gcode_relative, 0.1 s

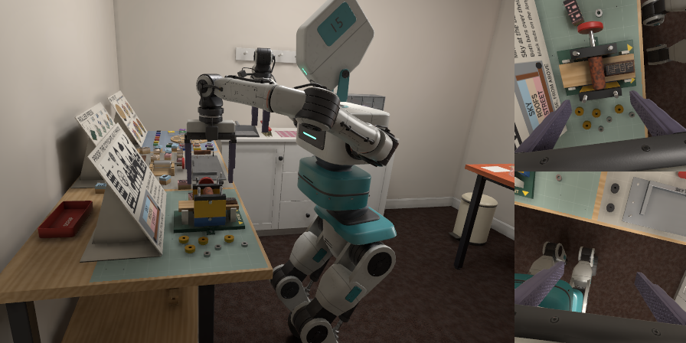R 261 -217 1082, 0 0 -100, 0 -100 0, 128. L 516 133 998, 0 0 -100, -100 8 0, 106. Base. Camera 676 1054 1327, -30 -90 -31, -95 29 5

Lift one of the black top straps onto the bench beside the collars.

T2 G91 G1 X0.0 Y0.0 Z-9.7
